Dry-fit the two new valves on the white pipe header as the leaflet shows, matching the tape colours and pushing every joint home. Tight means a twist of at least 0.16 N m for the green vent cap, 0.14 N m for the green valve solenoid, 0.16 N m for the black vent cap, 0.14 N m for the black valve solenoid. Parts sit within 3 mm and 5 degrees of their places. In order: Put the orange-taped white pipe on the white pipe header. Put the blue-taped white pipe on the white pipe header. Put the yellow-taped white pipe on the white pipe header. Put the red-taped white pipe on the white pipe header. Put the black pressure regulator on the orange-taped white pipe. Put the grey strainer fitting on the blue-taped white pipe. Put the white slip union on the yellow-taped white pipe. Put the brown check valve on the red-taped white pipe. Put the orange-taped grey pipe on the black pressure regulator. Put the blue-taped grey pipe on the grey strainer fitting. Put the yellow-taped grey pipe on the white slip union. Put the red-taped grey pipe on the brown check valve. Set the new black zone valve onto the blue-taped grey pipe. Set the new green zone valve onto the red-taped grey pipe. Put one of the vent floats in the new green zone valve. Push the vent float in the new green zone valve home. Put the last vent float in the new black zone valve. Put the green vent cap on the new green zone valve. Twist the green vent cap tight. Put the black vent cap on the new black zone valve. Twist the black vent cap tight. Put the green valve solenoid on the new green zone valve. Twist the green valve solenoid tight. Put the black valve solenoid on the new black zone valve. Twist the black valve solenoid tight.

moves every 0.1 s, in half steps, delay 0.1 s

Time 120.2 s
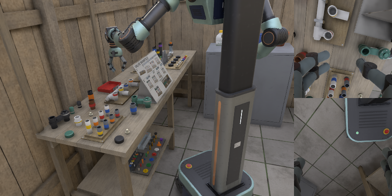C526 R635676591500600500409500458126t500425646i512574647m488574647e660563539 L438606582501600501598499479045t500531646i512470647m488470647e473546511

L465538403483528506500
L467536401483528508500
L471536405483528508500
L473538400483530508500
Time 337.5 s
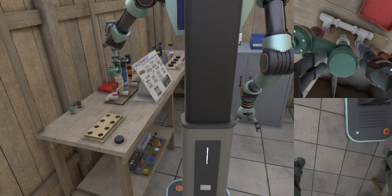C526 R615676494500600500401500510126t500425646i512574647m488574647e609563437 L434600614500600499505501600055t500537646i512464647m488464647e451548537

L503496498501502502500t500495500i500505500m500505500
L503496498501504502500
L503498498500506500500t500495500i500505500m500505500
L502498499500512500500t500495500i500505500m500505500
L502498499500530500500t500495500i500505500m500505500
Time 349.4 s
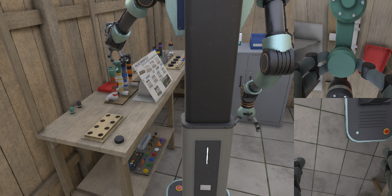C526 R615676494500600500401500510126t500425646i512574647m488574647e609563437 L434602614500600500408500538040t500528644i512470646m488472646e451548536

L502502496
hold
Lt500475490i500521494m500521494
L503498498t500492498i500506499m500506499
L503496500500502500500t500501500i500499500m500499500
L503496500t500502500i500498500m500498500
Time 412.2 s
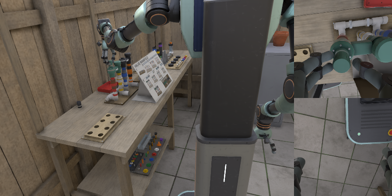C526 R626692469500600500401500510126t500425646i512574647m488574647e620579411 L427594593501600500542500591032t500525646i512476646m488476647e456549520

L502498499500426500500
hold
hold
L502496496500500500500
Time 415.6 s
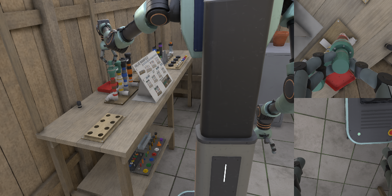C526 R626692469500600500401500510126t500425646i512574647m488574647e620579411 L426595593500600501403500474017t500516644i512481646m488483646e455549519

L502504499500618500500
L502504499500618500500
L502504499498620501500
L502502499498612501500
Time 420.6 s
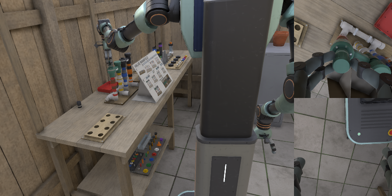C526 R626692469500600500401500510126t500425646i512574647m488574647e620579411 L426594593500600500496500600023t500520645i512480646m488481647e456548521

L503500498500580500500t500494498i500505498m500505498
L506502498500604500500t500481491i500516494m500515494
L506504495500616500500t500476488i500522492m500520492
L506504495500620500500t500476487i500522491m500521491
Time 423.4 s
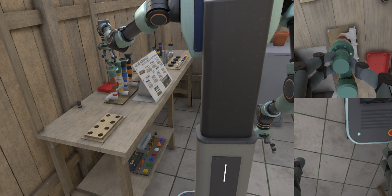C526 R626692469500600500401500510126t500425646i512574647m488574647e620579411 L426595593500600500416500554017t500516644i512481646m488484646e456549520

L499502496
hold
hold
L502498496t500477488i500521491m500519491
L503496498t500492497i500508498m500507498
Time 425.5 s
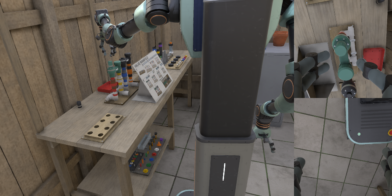C526 R625692471500600501401500510126t500425646i512574647m488574647e619579413 L425580595501600501416500554045t500532646i512470646m488469646e454544524

B552516501
B553517501
B550516500
B539512500
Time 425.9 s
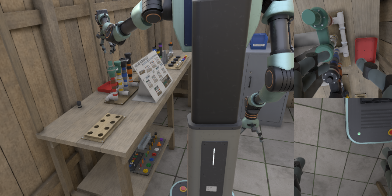C526 R621692495500600500401500510126t500425646i512574647m488574647e615579434 L420582620501600500416501554045t500532646i512470646m488469646e450544545

B525508500
hold
hold
hold
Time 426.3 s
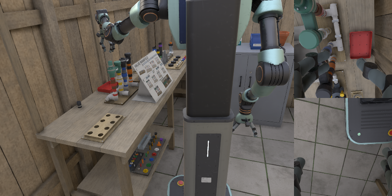C526 R619692504500600500401500510126t500425646i512574647m488574647e613579446 L418582629501600500416500554045t500532646i512470646m488469646e447544556

hold
hold
hold
hold
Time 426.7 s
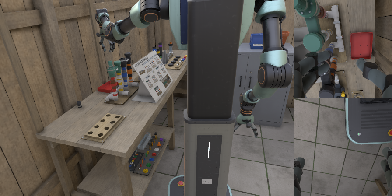C526 R619692503500600500401500510126t500425646i512574647m488574647e613579446 L419581627501600501416500554045t500532646i512470646m488469646e448544556

hold
hold
hold
hold
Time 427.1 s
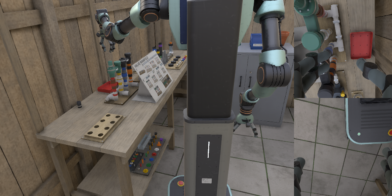C526 R619692503500600500401500510126t500425646i512574647m488574647e613579446 L419581627501600501416500554045t500532646i512470646m488469646e448544556

R500504500 L503504500
R500518500e498518501 L503518500e501518502
R502536499e500536500 L502532499e500536500
R503548498e501548502 L502546496e500548500
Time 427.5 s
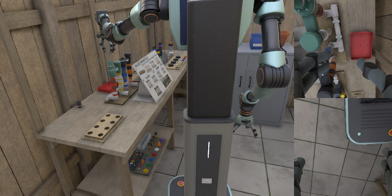C526 R619695504500600500401500510126t500425646i512574647m488574647e613580446 L419584628501600501416500554045t500532646i512470646m488469646e448545556

R502550499e501546504 L502546496e500546497
R500548497e501544504 L502546496e500544500
R502542499e500542500 L502538499e501540502
R502530499e500538493 L503528498e500538503
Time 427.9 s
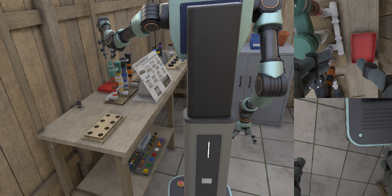C526 R619705503500600500401500510126t500425646i512574647m488574647e613590447 L419595628501600501416500554045t500532646i512470646m488469646e448555556

R502514499e498524491 L503512498e500526503
hold
hold
hold
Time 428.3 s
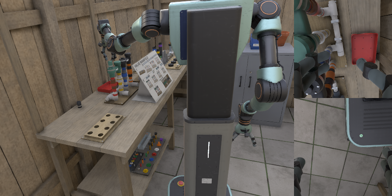C526 R619708503500600500401500510126t500425646i512574647m488574647e613595446 L419597628501600501416500554045t500532646i512470646m488469646e448561556

hold
L490494493502494499500
L471494485503484498500
L443514475506470498500
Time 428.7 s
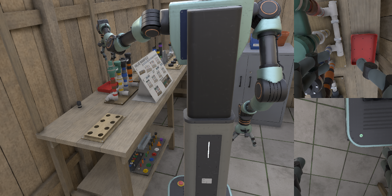C526 R619708504500600500401500510126t500425646i512574647m488574647e613595446 L417597627501600501414500551045t500532646i512470646m488469646e447560556

L422542466510456497500
L413558461513444498500
L413562458515438496500
L419564453517432500500
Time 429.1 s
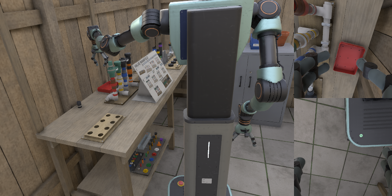C526 R619708503500600500401500510126t500425646i512574647m488574647e613595446 L401607621502600509402500520045t500532646i512470646m488469646e440559549

L424564447517428502500
L435560441516430505500
L438562434516428505500
L445562431515430506500
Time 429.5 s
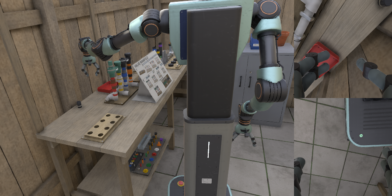C526 R619708503500600500401500510126t500425646i512574647m488574647e613595446 L384620611493598520405500469045t500532646i512470646m488469646e432560534

L451562429513432508500
L456562425513434510500
L458562421511436512500
L460564417508440511500
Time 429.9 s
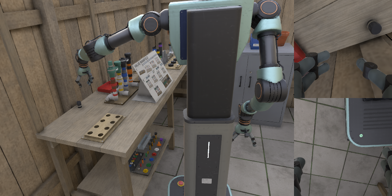C526 R619708503500600500401500510126t500425646i512574647m488574647e613595446 L373634596477595522430500428045t500532646i512470646m488469646e426557518

L460564415507444510500
L468552429504456509500
R500500500 L478536449502472506500
L489518473501486504500
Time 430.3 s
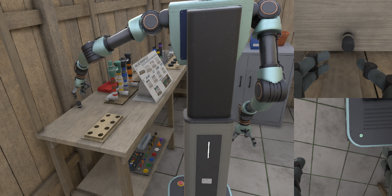C526 R619708503500600500401500510126t500425646i512574647m488574647e613595446 L365646581464592516460500408045t500532646i512470646m488469646e425558511

hold
hold
hold
hold
hold
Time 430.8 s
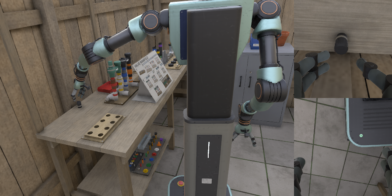C526 R619708503500600500401500510126t500425646i512574647m488574647e613595446 L363648578462591515464500407045t500532646i512470646m488469646e426559511

hold
L503498500
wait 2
L499520498t500498500i500501500m500501500
L499542498t500495500i500504500m500505500
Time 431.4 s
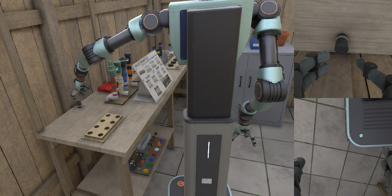C526 R619708503500600500401500510126t500425646i512574647m488574647e613595446 L363648579462591515464500407045t500532646i512470646m488469646e426560511

L503546500t500495500
L503536500500500500500t500495500i500504500m500505500
L504524499t500495500i500504500m500505500
L503512498t500495500i500504501m500505500
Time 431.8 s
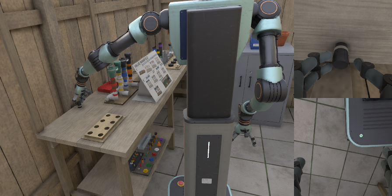C526 R619708503500600500401500510126t500425646i512574647m488574647e613595446 L363658579462592514464500407035t500526646i512474646m488474646e431569514

L502502499t500495500i500504501m500504500
Lt500495500i500504500m500505500
Lt500495500i500505500
Lt500495500i500506500m500505500
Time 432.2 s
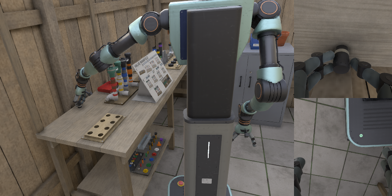C526 R619708503500600500401500510126t500425646i512574647m488574647e613595446 L363659579462591514464500407025t500520646i512478647m488479646e432571516

Lt500499500m500499500
Lt500493497i500505498m500505498
Lt500479490i500514494m500515494
Lt500468483i500523490m500525490
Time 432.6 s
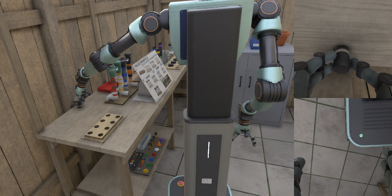C526 R619708503500600500401500510126t500425646i512574647m488574647e613595446 L363659579462591514464500407021t500519646i512481647m488480646e432571516

Lt500475488i500519492m500520493
Li500520492
L502496499t500476488m500520492
R502492499e500492500 L502490499t500475487i500521491m500521492e501492502
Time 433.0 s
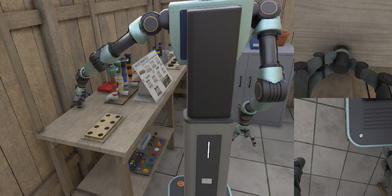C526 R619708503500600500401500510126t500425646i512574647m488574647e613595446 L363659579462591514464500407018t500517645i512481646m488481646e432571516

R502480499e500480500 L502476499i500522491e501480502
R502466499e500466500 L502462499t500474486m500522491e500466500
R502454499e499458498 L502450499t500473486i500523490e498454497
R502448499e499454496 L503444498t500470483i500525488m500525489e495450494
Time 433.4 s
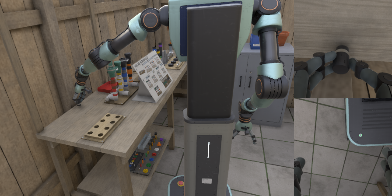C526 R619703503500600500401500510126t500425646i512574647m488574647e613591446 L363653579462591514464500407018t500516644i512481646m488481646e432566515

R502448499e499454496 L503446498t500468481i500528487m500527488e496450495
R502454499e499456498 L503452498e499456498
R502458499e498458501 L502454499e501458502
R501458502e498458501 L502454499e500458500
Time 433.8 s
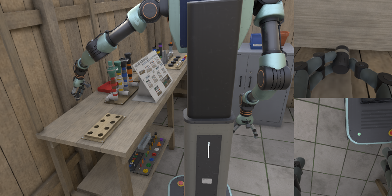C526 R619692503500600500401500510126t500425646i512574647m488574647e613581445 L363643578462591514464500407018t500516644i512481646m488481646e431556514

R501458502e498458501 L503454500e501458502
R502458499e498458501 L502456499e501460502
R502458499e500458500 L502456499e502460503
R502458499e500458500 L502454499e501458502
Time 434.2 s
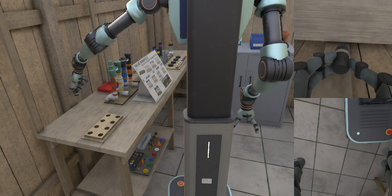C526 R619683503500600500401500510126t500425646i512574647m488574647e613573445 L363634578462591514464500407018t500516644i512481646m488481646e431547515

R502460499e498458501 L503456500e501460502
R502468499e499464506 L502466499e505468506
R502480499e500474507 L502478499e509480508
hold
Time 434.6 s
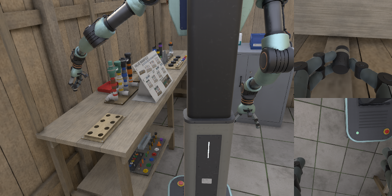C526 R619676503500600500401500510126t500425646i512574647m488574647e613564445 L363626579462591515464500407018t500516644i512481646m488481646e431539515

R501500502
hold
hold
L503496498
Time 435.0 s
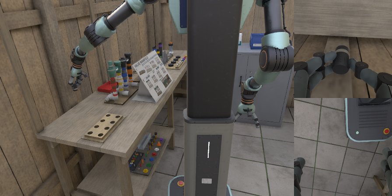C526 R619676504500600500401500510126t500425646i512574647m488574647e613563446 L363626579462591514464500407018t500516644i512481646m488481646e432538516

L506484501
L508462504
L524440515
L549426531502500499500
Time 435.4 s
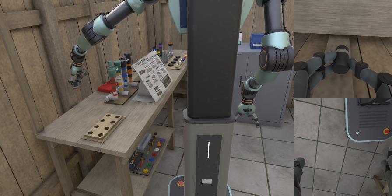C526 R619676504500600500401500510126t500425646i512574647m488574647e613563446 L364622579462591514464500407018t500516644i512481646m488481646e430536514

L571428547
L584442554500500497500
L590450562
L590452562500500497500t500469482m500527487
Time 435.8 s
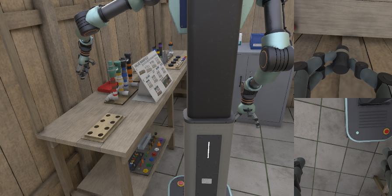C526 R619676503500600500401500510126t500425646i512574647m488574647e613563446 L379609589463592515464501407018t500516644i512481646m488481646e425524511

R502498499 L588454563
L590454562503500498500
L590454562
L589452561502500499500
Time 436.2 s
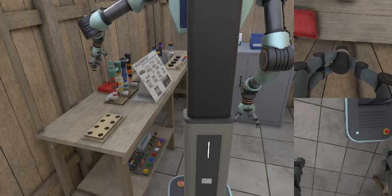C526 R619676503500600500401500510126t500425646i512574647m488574647e613563446 L398599602464592516464502407018t500516644i512481646m488482646e427528515

L588454559
L589454561502500499500
L589456561
L592454561500500497500
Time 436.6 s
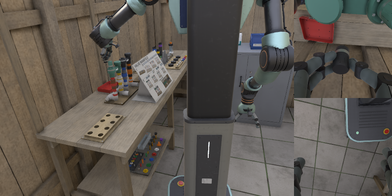C526 R619676503500600500401500510126t500425646i512574647m488574647e613563446 L417590615465592517464503407018t500516644i512481646m488482646e436541524

L590456559
L590458559502500499500
L577474552
L559498538
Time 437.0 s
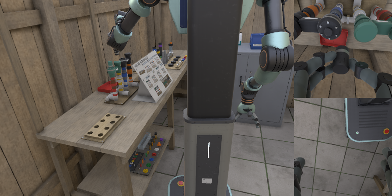C526 R619676504500600500401500510126t500425646i512574647m488574647e613563446 L436582627467593517464504407018t500516644i512481646m488482646e452550540

L533510520
L514508505
hold
L499498496
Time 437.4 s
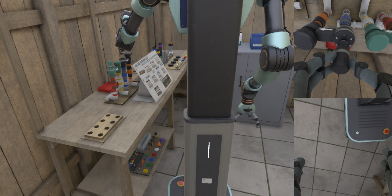C526 R619676504500600500401500510126t500425646i512574647m488574647e613563446 L442583631466593517464504407018t500516644i512481646m488482646e462553546

hold
hold
L502502499
L502508499500500497500
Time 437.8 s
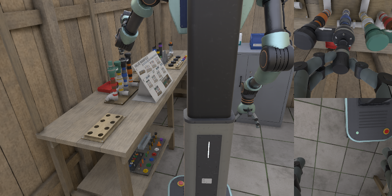C526 R619676504500600500401500510126t500425646i512574647m488574647e613563446 L442584631466593517464504407018t500516644i512481646m488482646e462553546

L500512497t500469483i500528486
L499514496
L502520496
L503522498
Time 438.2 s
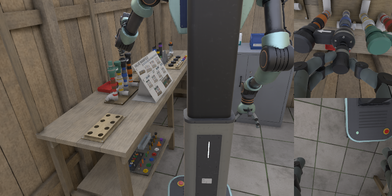C526 R619676504500600500401500510126t500425646i512574647m488574647e613563446 L442587631468593517465505407018t500516644i512481646m488482646e462554545

L503518498
L500510497501504502500
L500504497501522502500
L499504496500546500500
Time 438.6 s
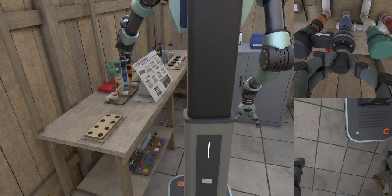C526 R619676503500600500401500510126t500425646i512574647m488574647e613563446 L442590631467593518462505408018t500516644i512482646m488482646e462555544

L498504497499576498500
L495504496499598498500
L495504496500606500500
L496504498500606500500
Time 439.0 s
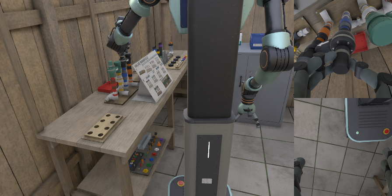C526 R619676503500600500401500510126t500425646i512574647m488574647e613563446 L441590631482593532418505442018t500516644i512482646m488482646e452553536

L497504500500604500500
L496502501499598498500
L497502502499594498500
L500504503500592500500
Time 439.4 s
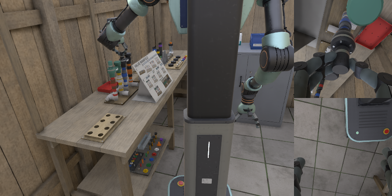C526 R619676503500600500401500510126t500425646i512574647m488574647e613563446 L441590632508593536401505510018t500516644i512482646m488482646e443546532

L500502503500594500500
L501502502500594500500
L501504504500594500500
L504502502500568500500
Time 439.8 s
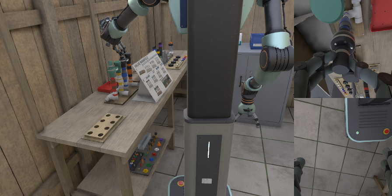C526 R619676503500600500401500510126t500425646i512574647m488574647e613563446 L440590633529593523429504570018t500516644i512482646m488482646e446542541

hold
L503502498500508500500
hold
hold
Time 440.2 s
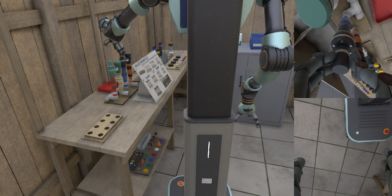C526 R619676503500600500401500510126t500425646i512574647m488574647e613563446 L441590633533593517445504584018t500516644i512482646m488482646e449540548

Lt500472486i500526488m500525489
L503500498t500487495i500512496m500512496
L503498498t500501500i500500501m500500501
L503498498498496501500t500502500i500498500m500498500
L505498496493478508500t500502500i500497500m500497500
L506496495488456517500t500503499i500497499m500497499
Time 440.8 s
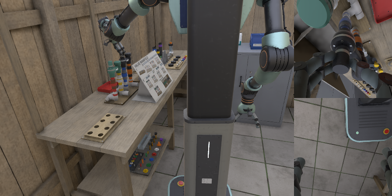C526 R619676503500600500401500510126t500425646i512574647m488574647e613563446 L441590633533593517445504583022t500519645i512480647m488480647e449540548

L508496497483430518500t500502500i500497500
L506494495482414516500
L505494496480402513500t500502500i500499500
L504494499477396510500t500502500
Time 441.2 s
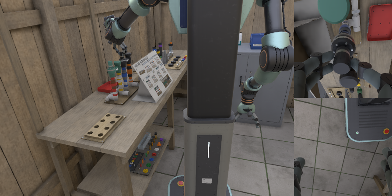C526 R619676504500600500401500510126t500425646i512574647m488574647e613563446 L441590632513598517413504549027t500521645i512477646m488477646e451544546

L504496499475394504500t500503500
L504496499473392501500t500502501m500499501
L503496498482392499500t500502501
L503496498492392499500
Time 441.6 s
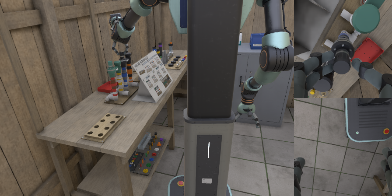C526 R619676504500600500401500510126t500425646i512574647m488574647e613563446 L441590632501600503403502475030t500524645i512477646m488477646e458544553

L501498494500394500500i500499500
L504496495500392500500
L504496495500392500500
L503498498500392500500
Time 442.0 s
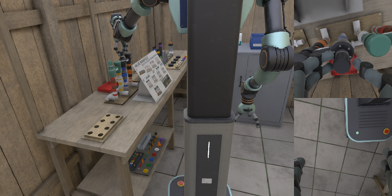C526 R619676503500600500401500510126t500425646i512574647m488574647e613563446 L441590632500600500449500414032t500525646i512476646m488476647e459543555

L504498499500390500500
L504498499500392500500
L503496498500394500500
L503496498500392500500
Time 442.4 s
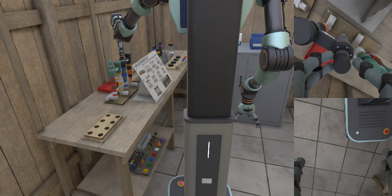C526 R619676504500600500401500510126t500425646i512574647m488574647e613563446 L442590632500600500525500403032t500525646i512476646m488476647e459543555

L503496498501394502500
L503498498501394502500
L504498499500392500500
L503498500500394500500
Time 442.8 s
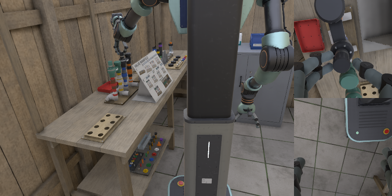C526 R619676503500600500401500510126t500425646i512574647m488574647e613563446 L442590632500600500586500449032t500525646i512476646m488476647e460543555

L503498500500392500500
L502498499500394500500
L502496499500394500500
L500496500500392500500
